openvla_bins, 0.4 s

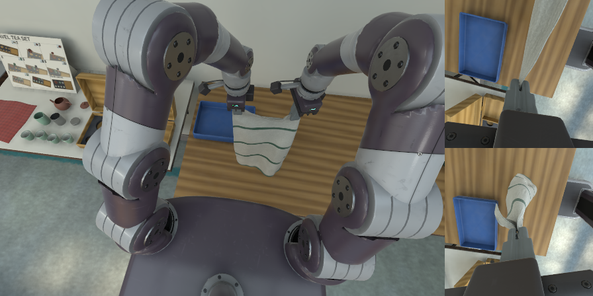R 225 -102 675, 1 39 92, 16 91 -39, 3. L 49 -121 689, 9 34 94, -10 94 -33, 2. Base. Head 8 62. Camera 1021, 0 -47 -88

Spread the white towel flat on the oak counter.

128 127 128 129 150 176 0 126 124 126 118 125 134 1 128 128 128 128 128
